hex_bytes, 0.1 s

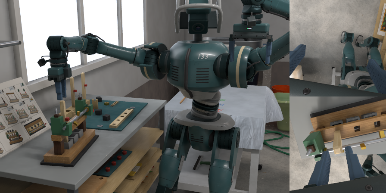R -342 351 1336, 1 100 0, 19 0 98, 27. L 357 194 1179, 0 100 0, -86 0 50, 110. Base. Camera 613, -1 26 97, 100 2 0

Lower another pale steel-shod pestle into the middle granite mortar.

800800800800800800C05800800800800800800000800800800
